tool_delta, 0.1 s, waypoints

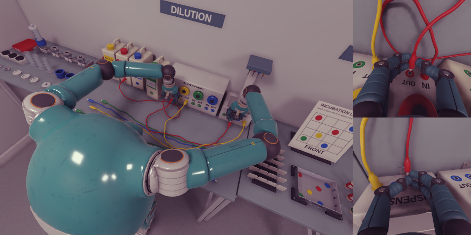R 374 725 629, -5 98 18, -92 -11 38, 0, tips 0 -7 144, 12 2 146, -12 2 145. L 26 729 750, 12 98 18, -96 6 28, 9, tips 0 14 144, 12 -10 146, -12 -13 146. Base. Camera 784, 6 76 64, 100 -8 0

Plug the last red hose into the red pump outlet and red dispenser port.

R502499502501500501502t500494501i500507501m500509502 L500500500500499500491t500471483i500524487m500523489 B500500500
